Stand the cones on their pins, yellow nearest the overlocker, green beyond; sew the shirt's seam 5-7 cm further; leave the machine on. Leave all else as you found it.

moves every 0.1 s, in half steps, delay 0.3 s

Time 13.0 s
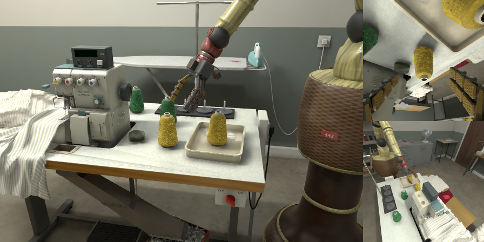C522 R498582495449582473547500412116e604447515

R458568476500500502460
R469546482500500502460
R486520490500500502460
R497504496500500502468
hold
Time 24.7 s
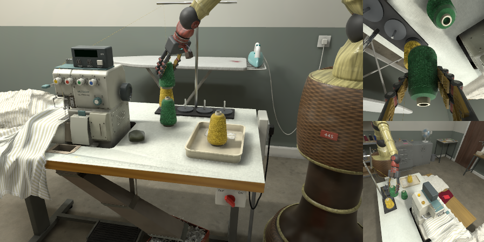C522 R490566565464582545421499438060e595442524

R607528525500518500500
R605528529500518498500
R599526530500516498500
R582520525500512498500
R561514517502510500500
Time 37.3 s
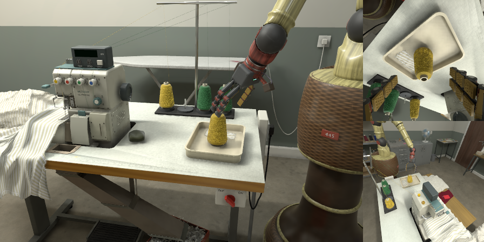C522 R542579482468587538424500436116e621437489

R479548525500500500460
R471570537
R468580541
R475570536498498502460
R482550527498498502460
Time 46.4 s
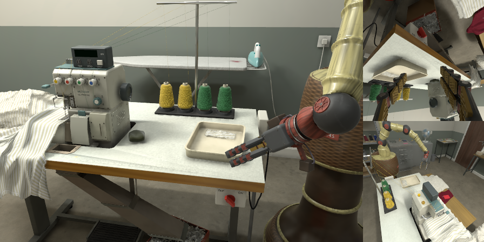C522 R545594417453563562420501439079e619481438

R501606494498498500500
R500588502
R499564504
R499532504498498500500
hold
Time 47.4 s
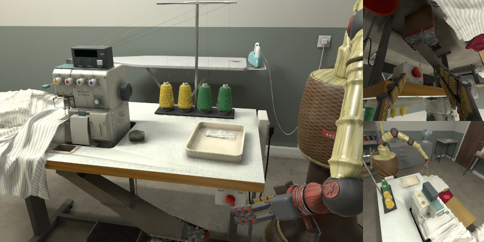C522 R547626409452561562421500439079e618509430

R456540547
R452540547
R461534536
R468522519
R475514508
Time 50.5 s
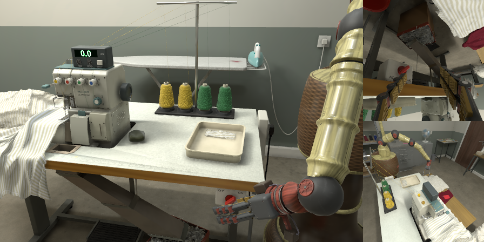C522 R535626409452561562421500438079e611510430

R431414554511494508500
R431414554512494510460
R433414554512492510460
R433412556509492509460
R431412556510492511460
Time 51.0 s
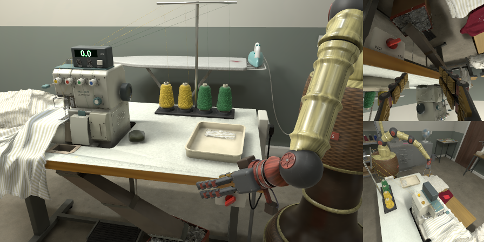C522 R520608420444554564425500434067e605497437

R429414555510494511460
R431420556512494510464
R427420557512492510500
R428424561512492510500
R424424561510492513500
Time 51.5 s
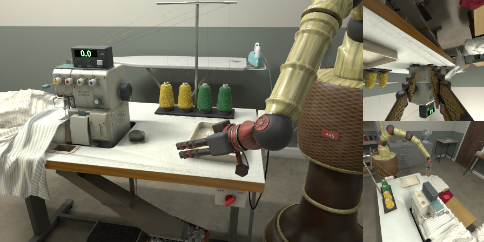C522 R502587434436543564429500429022e600485447

R422428562510492513500
R420432564510490513500
R420436564510490513500
R420440564510490513500
R419442566510492515500
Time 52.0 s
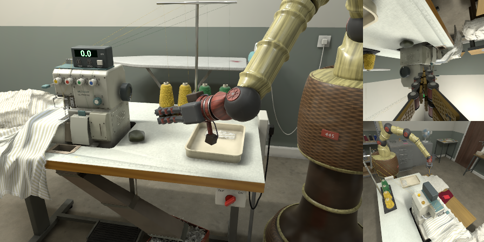C522 R482569449428531562435500424000e594478458

R417444567510492515500
R415450567510490515500
R415452567510490513500
R413456567508492513500
R411462567508492511500
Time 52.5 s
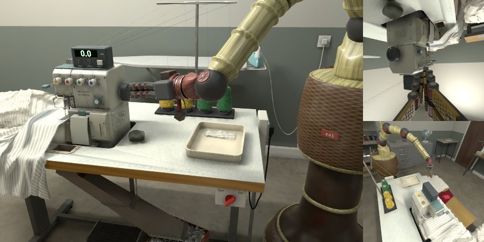C522 R461554466421517559440500420000e587478469

R408468566505492509500
R408474566505494507500
R406480562503496506500
R410488559503496504500
R424492549
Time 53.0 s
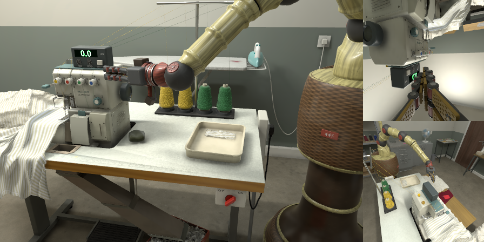C522 R437545483416506554446500416000e576485480

R447494536
R474494518
hold
hold
hold
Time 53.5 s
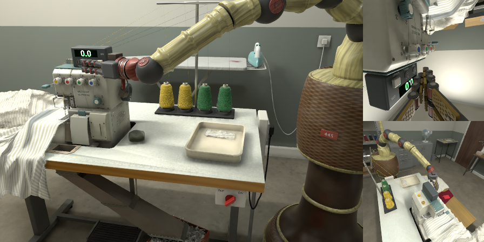C522 R417544496416504553447501415000e568497486

hold
hold
R504498499
R506496497
hold
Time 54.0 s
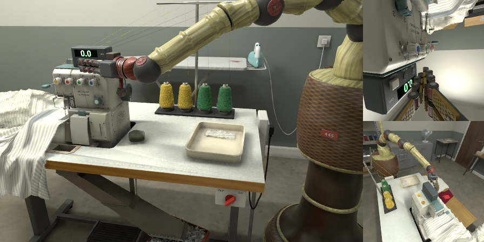C522 R416544496415504553447500415000e568497487

R506494499
hold
hold
R483492521
R463490540
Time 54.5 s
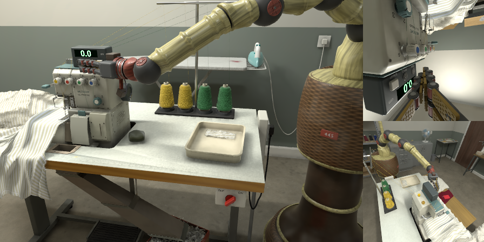C522 R417544496415504553447500415000e568497486

R457492553
R469494549
R488490540
R504490528
R510492513
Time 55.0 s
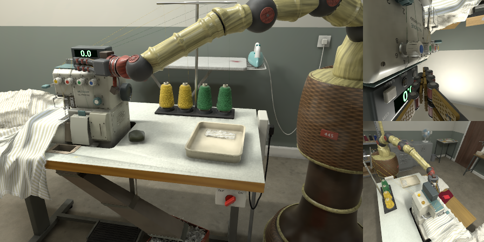C522 R408544504415504553447500415000e564504491

R507494509
hold
hold
hold
hold
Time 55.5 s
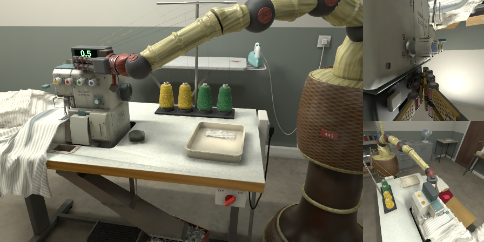C522 R408543507415504552448501415000e564503493

hold
hold
hold
hold
hold
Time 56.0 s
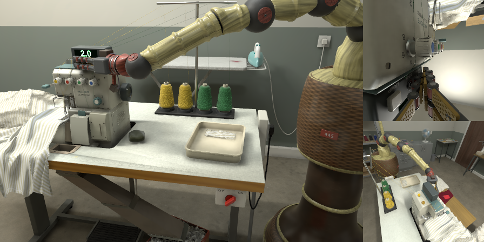C522 R408543507415504552448501415000e564503493

hold
hold
hold
hold
hold
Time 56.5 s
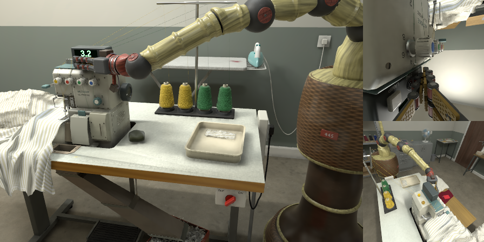C522 R408543507415504552448501415000e564503493

hold
hold
hold
R501494492
R499494476
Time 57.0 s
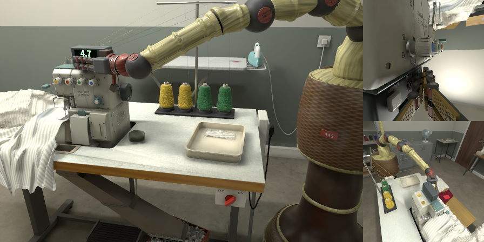C522 R408543507415504552448501415000e564503493

R498494474
hold
hold
hold
R506494501
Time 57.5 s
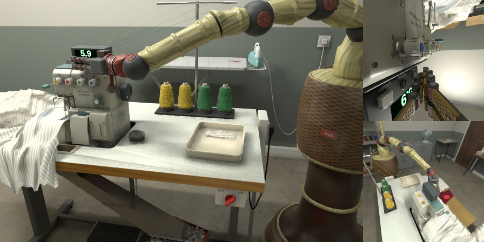C522 R407543504415504553447500415000e563506491

hold
R506496497500500500540
R512494474500500500540
R523494446500500500540
R540492428500500500540
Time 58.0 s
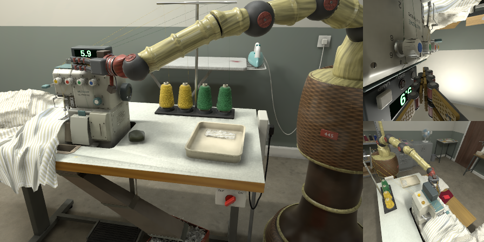C522 R407543503415504553447500415000e563506490

R556492427500500500540
R572488435500500502540
R579488444500500502540
R582490450500502500540
R580490450500502498540
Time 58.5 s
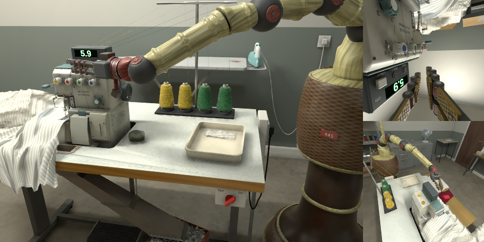C522 R417542487415503552448500415022e569498482

R579490448498502500540
R577490448500502500540
R567492458500502500540
R552492468500502500540
R530496486500502500540
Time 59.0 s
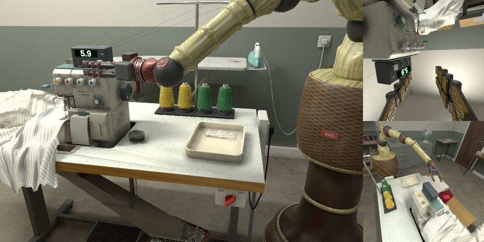C522 R437541474415503552448500415067e579485475

R513496494500500500540
R504496501500500500538
hold
hold
hold
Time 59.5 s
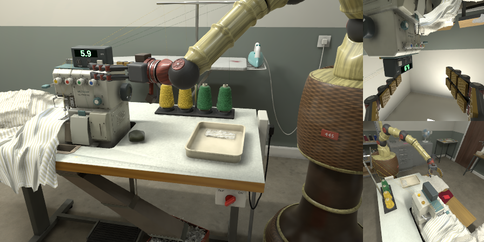C522 R443541469415503553447500415111e583482473

R504494499
R504492499
hold
hold
hold
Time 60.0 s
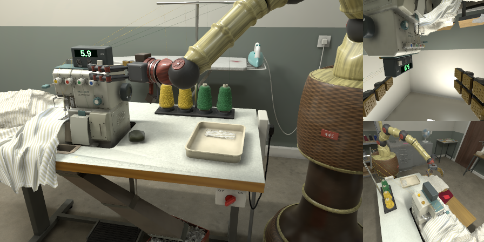C522 R444540469415503553447500415131e583482473

hold
hold
hold
hold
hold
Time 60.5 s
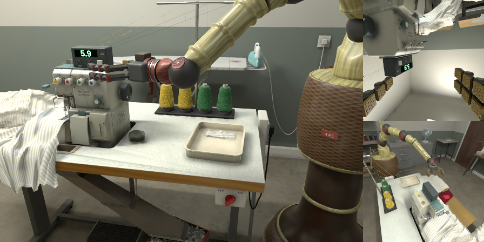C522 R444540469415503553447500415131e583481473

hold
hold
hold
hold
hold
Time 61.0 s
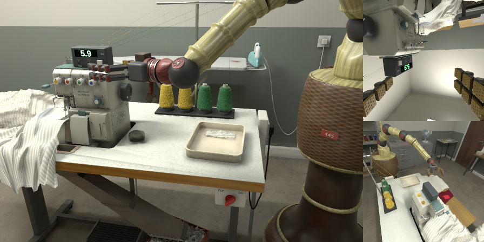C522 R444540469415503553447500415131e583481473

done
